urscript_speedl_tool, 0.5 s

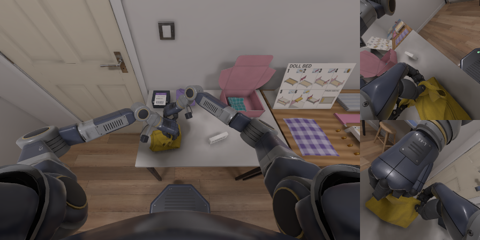R -49 604 396, 0 100 0, -100 0 -2, 0, tips 17 43 123, 24 59 126, 5 54 124, -10 43 56, -22 42 51. L -46 605 297, 1 100 6, -100 0 7, 0, tips 18 -43 123, 25 -55 125, 8 -53 124, -10 -43 56, -22 -42 51. Base. Head 0 56. Camera 1486, 0 83 56, 100 0 0

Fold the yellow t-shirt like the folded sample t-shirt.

speedl(in_tool([0.000, 0.075, 0.032, 0.00, 0.00, 0.00]), a=5) # right
rq_move(255) # right
set_thumb([0.000, 0.000, 0.000]) # right
set_index([0.000, 0.000, 0.000]) # right
set_middle([0.000, 0.000, 0.000]) # right
set_ring([0.000, 0.000, 0.000]) # right
set_little([0.000, 0.000, 0.000]) # right
speedl(in_tool([0.010, 0.077, 0.031, 0.01, -0.10, 0.19]), a=5) # left
rq_move(255) # left
set_thumb([0.000, 0.000, 0.000]) # left
set_index([0.000, 0.000, 0.000]) # left
set_middle([0.000, 0.000, 0.000]) # left
set_ring([0.000, 0.000, 0.000]) # left
set_little([0.000, 0.000, 0.000]) # left
set_base([0.000, 0.000, 0.000])
set_head([0.00, 0.00])
